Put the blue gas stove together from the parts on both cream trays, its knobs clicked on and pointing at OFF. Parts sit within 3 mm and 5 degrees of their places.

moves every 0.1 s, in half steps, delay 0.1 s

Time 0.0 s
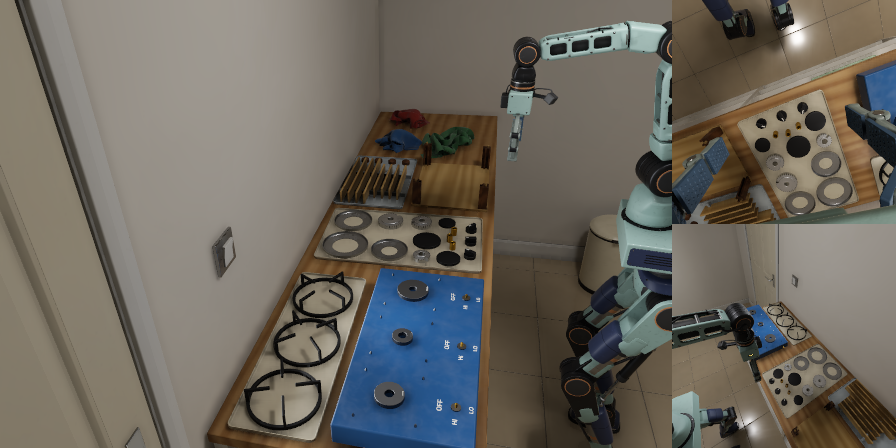C531 R623666622500600501465501406138e709590603

hold
B504501501
B515504505
B529508509
B541512513
B550515515
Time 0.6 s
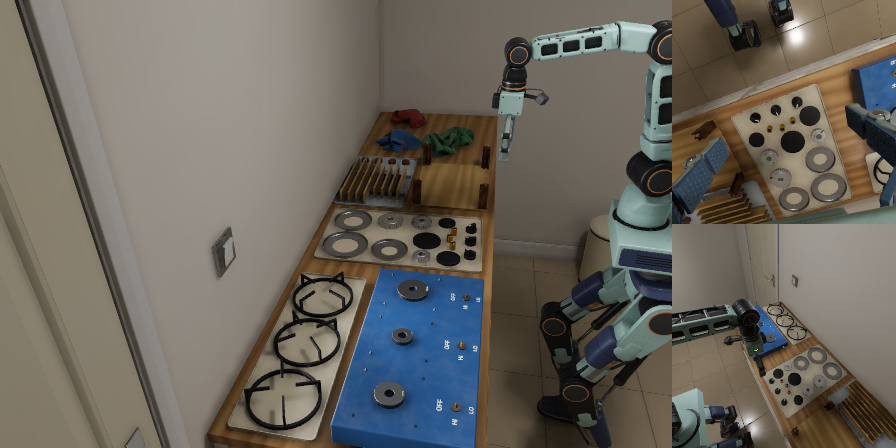C531 R611666621500600501468501405138e697590603

B554516517
B556516518
B550515516
B543513513
B531509510
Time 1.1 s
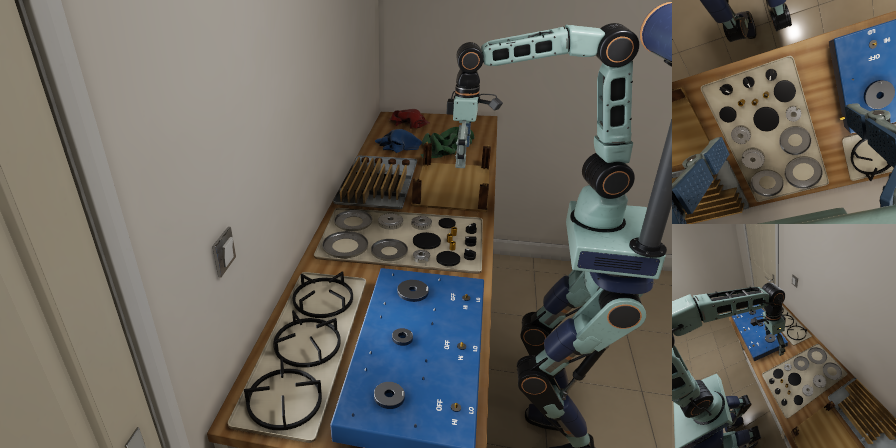C531 R582666615501600501473501404138e672590603

B518505506
hold
hold
hold
hold
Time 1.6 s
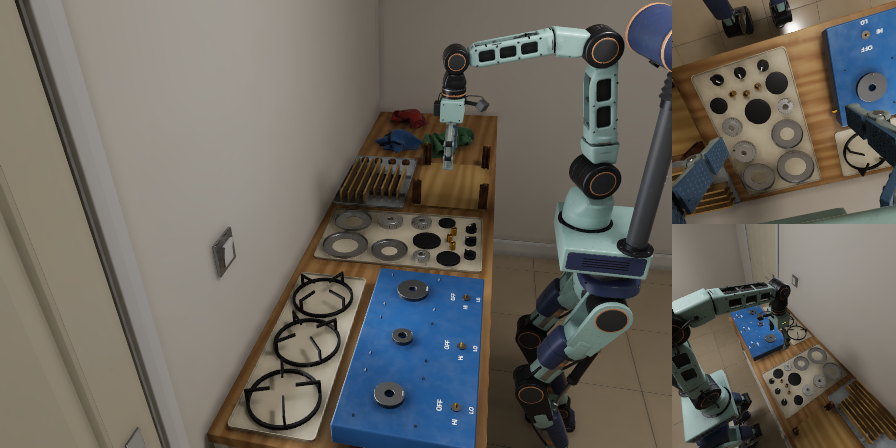C531 R575666614500600501474501403138e662590603

hold
hold
hold
R496502502
R488510506
R474522512502500500500
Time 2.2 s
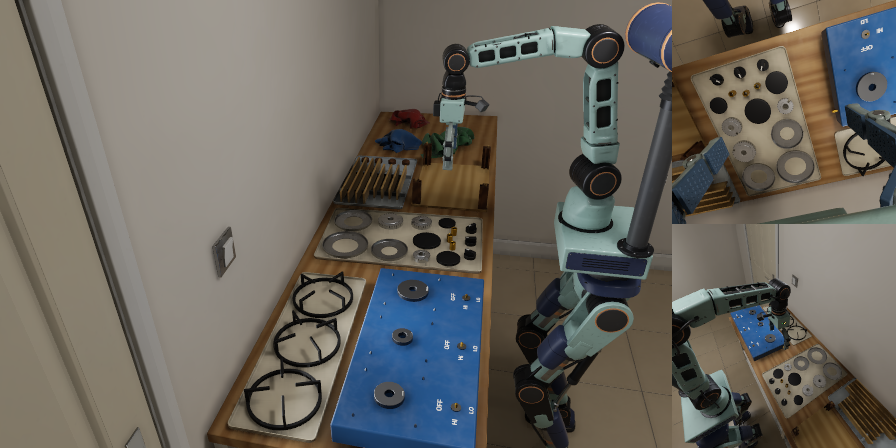C531 R575667614500600501475501403138e662590603

R458538520
R446552528502500500500
R438564536502500500500
R432578542e422526518
R430592548502500502500e418532528
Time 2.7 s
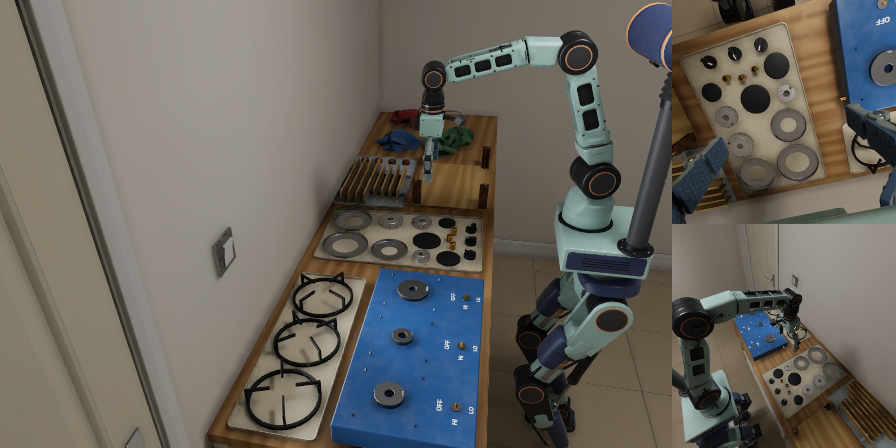C531 R561680621501600503475503403138e648593603

R432602556e416540530
R436610558500498502500e418548534
R444614558e422552538
R452616558e430554542
R462610554498500504500
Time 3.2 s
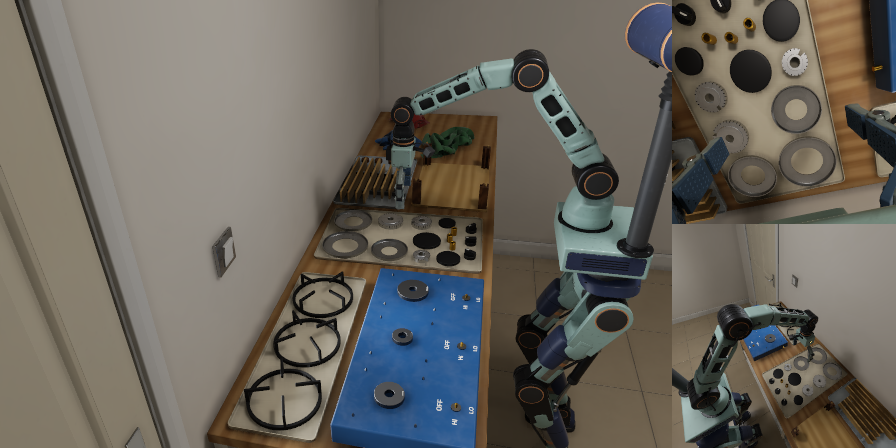C531 R543713638502600503476503403138e620609615

R472600546
R478588540498502504500
R486572532
R492550522
R496530512500500502500
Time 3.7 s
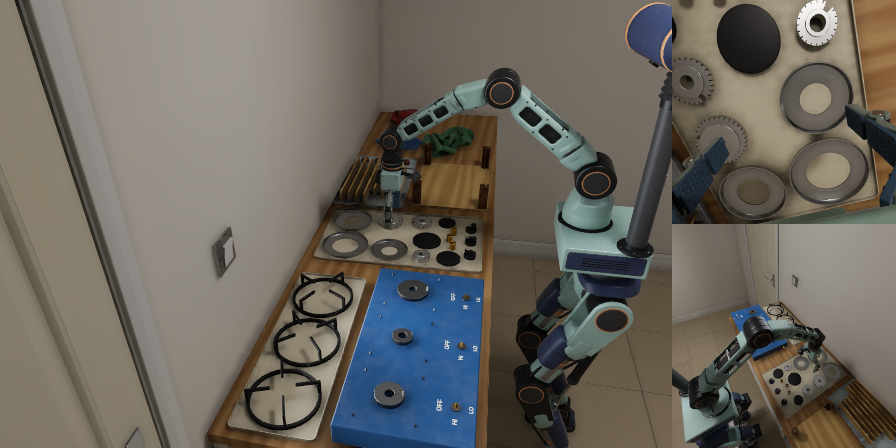C531 R538735648501600500475501403138e610620622

R498512504
hold
hold
hold
R500516500500500500460
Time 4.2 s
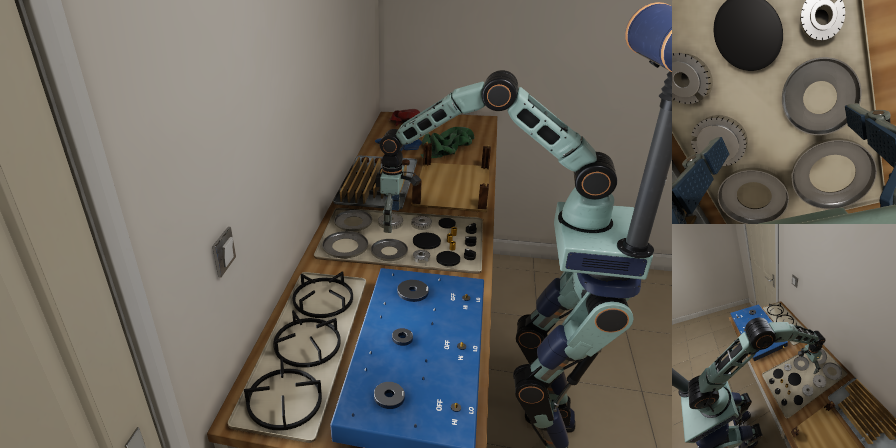C531 R537737649500600500475500403138e609622623

R500530500498500500460
R500536500498500500460
R500530500500502500460
R500516500500502500460
R500506500500500500460
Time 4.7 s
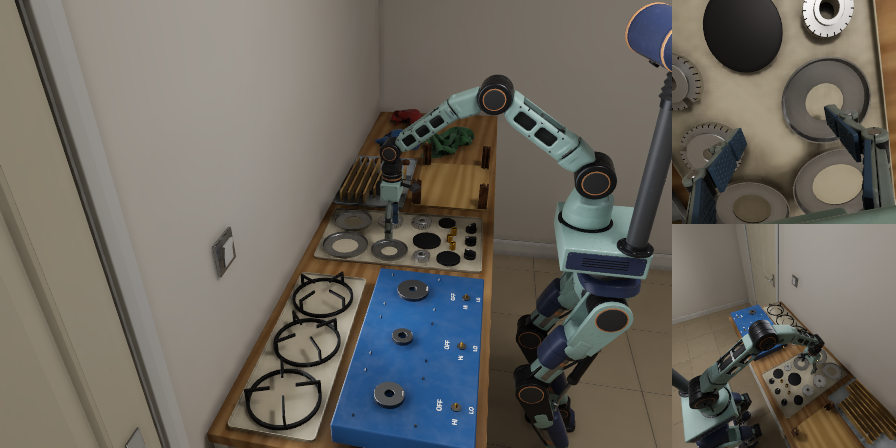C531 R538745649500600500474500403086e607625625

R500500500500500500460
R500500500500500500460
R500500500500500502460
hold
hold
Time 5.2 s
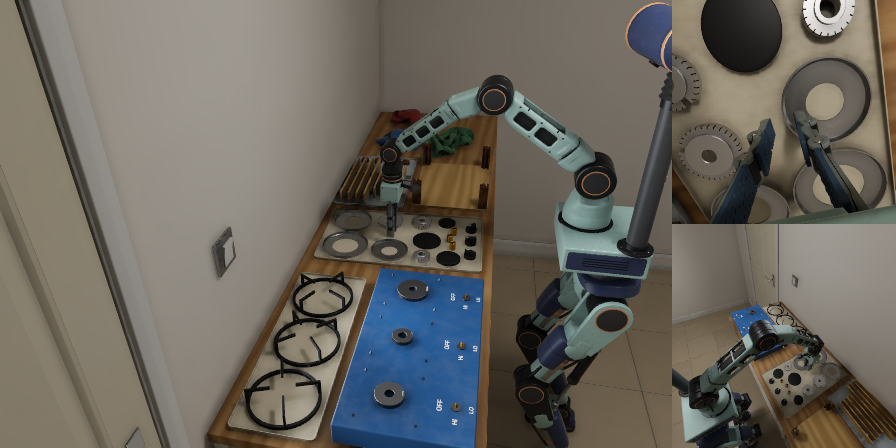C531 R538745649499600500474499403021e607625625

hold
R502518498
R504536494500498498500
R502536496
R498524500
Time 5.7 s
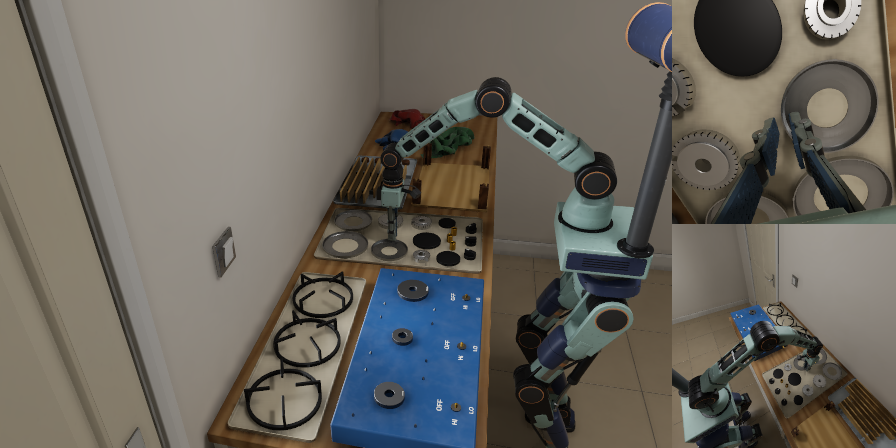C531 R538750648500600499475500403017e605628625

R500512500
R500504500
hold
R500500500500500500483
hold
hold
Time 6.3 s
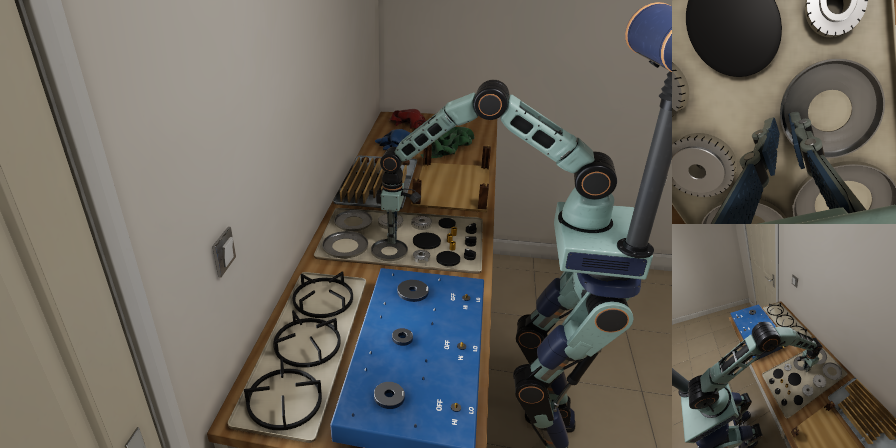C531 R538752648500600499475500403014e604628625

hold
hold
hold
hold
hold
